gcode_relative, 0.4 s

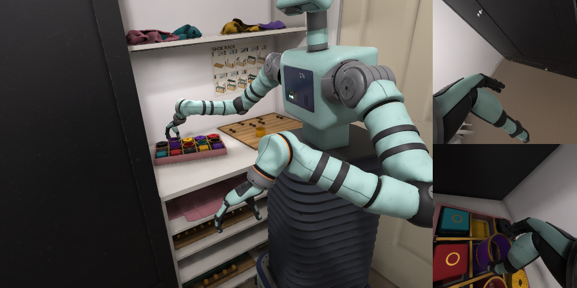R 512 -490 89, -1 0 -100, 66 -75 0, 53, tips 13 6 105, 18 72 105, 3 72 105. L 417 310 163, 0 0 -100, -100 0 0, 81, tips 13 10 103, 18 -89 104, 3 -90 105. Base. Camera 554 799 590, -18 -90 -40, -97 24 -9

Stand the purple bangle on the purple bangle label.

T1 G91 G1 X-0.5 Y-0.2 Z-31.5 A0.0 B0.2 C0.0 S38.1
